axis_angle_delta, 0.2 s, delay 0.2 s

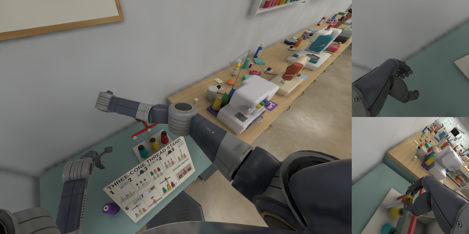R 543 109 297, 0 0 -100, 49 -87 0, 19, tips 15 29 124, 24 62 125, 6 64 126, -10 42 56, -22 42 51. L 369 352 187, 0 0 -100, -82 -57 0, 50, tips 15 -15 124, 21 -79 126, 4 -79 125, -12 -80 122, -27 -82 109. Base. Camera 108 -10 823, 61 -10 -78, -16 -99 0

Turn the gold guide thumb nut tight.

right position: -0.1 -0.1 0.0; rotation: -0.28 0.12 -0.95 1.7; gripper: 0.4; thumb: 0.2 1.4 -0.4; index: -0.1 -0.6 -0.2; middle: 0.0 -0.8 -0.3; little: 0.1 -0.1 0.1
left position: 0.0 0.0 0.0; gripper: 5.0; thumb: 0.0 0.0 0.0; index: 0.0 0.0 0.0; middle: 0.0 0.0 0.0; ring: 0.0 0.0 0.0
